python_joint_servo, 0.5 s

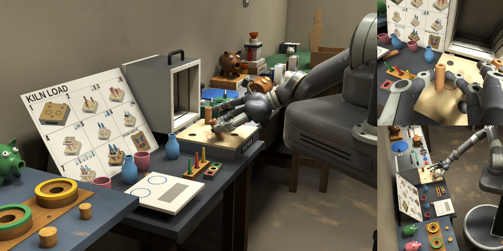R joints 75 82 57 114 12 14 -33, 621 2 102, 54 69 -47, 79 -61 1, 20, tips 0 -23 175, 30 94 177, 0 20 177, -30 95 177. Torso joints 832. Base. Camera -431 701 534, 83 -46 -32, -49 -87 0
arm.servo_j([1.308, 1.426, 0.994, 1.998, 0.211, 0.247, -0.571])
arm.gripper.move(0.020)
arm.move_thumb(0.000, -0.023, 0.175)
arm.move_index(0.030, 0.094, 0.177)
arm.move_middle(0.000, 0.020, 0.177)
arm.move_ring(-0.030, 0.095, 0.177)
torso.move(0.832)
base.move(0.000, 0.000, 0.000)

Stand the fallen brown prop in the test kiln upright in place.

arm.servo_j([1.487, 1.749, 1.030, 1.895, 0.069, 0.498, -0.816])
arm.gripper.move(0.005)
arm.move_thumb(0.000, -0.015, 0.173)
arm.move_middle(0.000, 0.010, 0.174)
